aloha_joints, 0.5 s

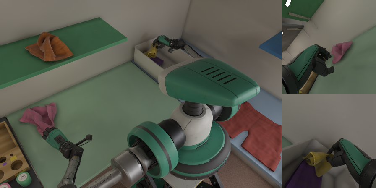R joints 59 57 -38 59 108 -29 -46, 715 -474 150, 56 12 -82, 80 16 57, 0, tips 11 41 123, 16 58 124, 7 45 63, -10 43 56, -22 42 51. L joints 26 92 -57 120 -38 -46 128, 511 406 58, 63 10 -77, -75 -15 -64, 34, tips 14 -23 124, 21 -71 125, 4 -72 125, -13 -72 122, -28 -74 109. Torso joints 212. Base. Camera -160 515 1015, 48 -50 -72, -65 -76 9
[0.453, 1.610, -0.992, 2.093, -0.661, -0.808, 2.233, 0.35, 0.014, -0.023, 0.124, 0.021, -0.071, 0.125, 0.004, -0.072, 0.125, -0.013, -0.072, 0.122, -0.028, -0.074, 0.109, 1.023, 0.993, -0.664, 1.028, 1.877, -0.497, -0.803, 0.00, 0.011, 0.041, 0.123, 0.016, 0.058, 0.124, 0.007, 0.045, 0.063, -0.010, 0.043, 0.056, -0.022, 0.042, 0.051, 0.212, 0.000, 0.000, 0.000]

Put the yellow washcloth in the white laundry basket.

[0.453, 1.610, -0.992, 2.093, -0.661, -0.808, 2.233, 0.35, 0.015, -0.023, 0.124, 0.021, -0.071, 0.125, 0.004, -0.072, 0.125, -0.013, -0.072, 0.121, -0.028, -0.073, 0.109, 0.973, 1.127, -0.743, 1.201, 1.773, -0.447, -0.559, 0.00, 0.018, 0.056, 0.117, 0.019, 0.041, 0.117, 0.007, 0.044, 0.064, -0.010, 0.043, 0.056, -0.021, 0.041, 0.051, 0.212, 0.000, 0.000, 0.000]
